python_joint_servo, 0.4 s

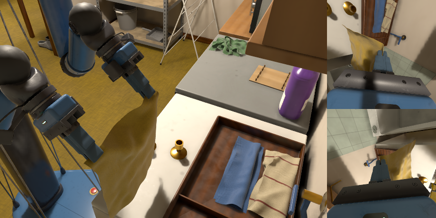R joints -11 5 140 -8 -101 -84, 512 -162 1183, 71 0 -71, -71 0 -71, 2. L joints -30 10 134 -21 -102 -72, 512 55 1184, 71 0 -71, 71 0 71, 2. Torso joints 795. Base. Camera 790 -402 1610, -34 66 -67, 89 46 0
right.servo_j([-0.193, 0.087, 2.450, -0.136, -1.759, -1.461])
right.gripper.move(0.002)
left.servo_j([-0.529, 0.175, 2.334, -0.374, -1.779, -1.263])
left.gripper.move(0.002)
torso.move(0.795)
base.move(0.000, 0.000, 0.000)

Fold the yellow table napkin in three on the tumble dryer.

right.servo_j([-0.182, 0.122, 2.450, -0.130, -1.792, -1.472])
right.gripper.move(0.003)
left.servo_j([-0.524, 0.206, 2.333, -0.373, -1.807, -1.277])
left.gripper.move(0.003)
